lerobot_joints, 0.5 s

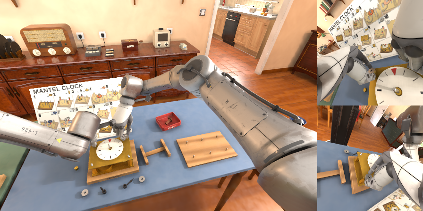R joints 91 24 -123 50 -14 75 55, 639 -16 98, -2 1 -100, -76 65 2, 8, tips 16 33 134, 17 67 135, 7 47 75, -11 44 67. L joints 98 42 -121 117 45 -69 136, 642 128 98, 3 2 -100, -92 -40 -4, 8, tips 16 -34 134, 17 -68 135, 7 -47 75, -11 -44 67. Torso joints 726. Base. Camera 141 -23 638, 76 -23 -61, -28 -96 0
{"right_j1.pos": 91.2, "right_j2.pos": 24.2, "right_j3.pos": -122.5, "right_j4.pos": 49.7, "right_j5.pos": -13.7, "right_j6.pos": 75.3, "right_j7.pos": 54.9, "right_grip.pos": 8, "right_thumb_x.pos": 15.7, "right_thumb_y.pos": 32.6, "right_thumb_z.pos": 133.7, "right_index_x.pos": 16.6, "right_index_y.pos": 67.1, "right_index_z.pos": 134.7, "right_middle_x.pos": 6.9, "right_middle_y.pos": 47.2, "right_middle_z.pos": 75.4, "right_ring_x.pos": -10.7, "right_ring_y.pos": 43.8, "right_ring_z.pos": 66.7, "left_j1.pos": 97.9, "left_j2.pos": 42.4, "left_j3.pos": -121.3, "left_j4.pos": 116.9, "left_j5.pos": 45.3, "left_j6.pos": -69.0, "left_j7.pos": 136.4, "left_grip.pos": 7, "left_thumb_x.pos": 15.9, "left_thumb_y.pos": -34.1, "left_thumb_z.pos": 133.9, "left_index_x.pos": 16.7, "left_index_y.pos": -68.5, "left_index_z.pos": 135.2, "left_middle_x.pos": 6.9, "left_middle_y.pos": -47.1, "left_middle_z.pos": 75.4, "left_ring_x.pos": -10.6, "left_ring_y.pos": -43.5, "left_ring_z.pos": 66.6, "t1.pos": 726.3, "forward.pos": 0.0, "left.pos": 0.0, "turn_left.pos": 0.0}

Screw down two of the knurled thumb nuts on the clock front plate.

{"right_j1.pos": 96.0, "right_j2.pos": 41.4, "right_j3.pos": -125.0, "right_j4.pos": 89.4, "right_j5.pos": -6.1, "right_j6.pos": 13.3, "right_j7.pos": 99.0, "right_grip.pos": 0, "right_thumb_x.pos": 16.5, "right_thumb_y.pos": 48.1, "right_thumb_z.pos": 129.3, "right_index_x.pos": 18.7, "right_index_y.pos": 52.9, "right_index_z.pos": 129.8, "right_middle_x.pos": 7.0, "right_middle_y.pos": 47.3, "right_middle_z.pos": 69.6, "right_ring_x.pos": -10.7, "right_ring_y.pos": 44.9, "right_ring_z.pos": 61.8, "left_j1.pos": 96.0, "left_j2.pos": 54.8, "left_j3.pos": -127.9, "left_j4.pos": 108.3, "left_j5.pos": 15.6, "left_j6.pos": -14.9, "left_j7.pos": 94.4, "left_grip.pos": 0, "left_thumb_x.pos": 16.6, "left_thumb_y.pos": -48.3, "left_thumb_z.pos": 129.5, "left_index_x.pos": 19.5, "left_index_y.pos": -51.8, "left_index_z.pos": 130.1, "left_middle_x.pos": 7.0, "left_middle_y.pos": -47.2, "left_middle_z.pos": 69.6, "left_ring_x.pos": -10.6, "left_ring_y.pos": -45.1, "left_ring_z.pos": 61.2, "t1.pos": 725.6, "forward.pos": 0.1, "left.pos": -0.1, "turn_left.pos": 0.0}
